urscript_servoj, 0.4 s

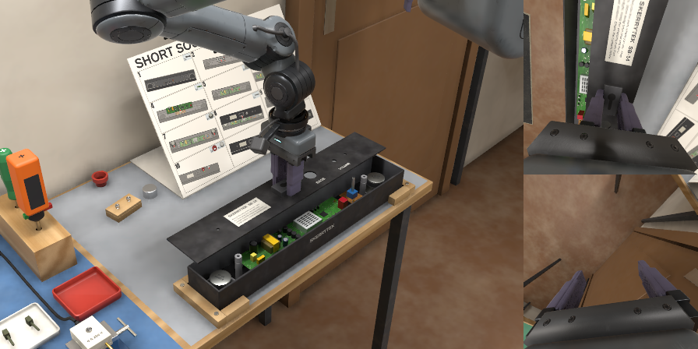R joints 31 1 15 79 -19 -111 25, 581 -330 237, 0 0 -100, 36 93 0, 94. L joints 61 54 -110 122 -59 -37 78, 254 234 100, 0 0 -100, 96 29 0, 27. Torso joints 743. Base. Camera -614 724 835, 73 -37 -58, -45 -89 0
servoj([0.5416, 0.0236, 0.2643, 1.3861, -0.3234, -1.9350, 0.4305]) # right
rq_move(0) # right
servoj([1.0565, 0.9338, -1.9136, 2.1262, -1.0249, -0.6426, 1.3589]) # left
rq_move(181) # left
set_torso([0.743])
set_base([0.000, 0.000, 0.0000])

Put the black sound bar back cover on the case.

servoj([0.5427, 0.0239, 0.2641, 1.3848, -0.3232, -1.9345, 0.4306]) # right
servoj([0.9949, 0.9113, -1.9366, 2.1961, -1.0270, -0.7509, 1.4314]) # left
rq_move(254) # left
set_base([0.000, 0.000, 0.0004])
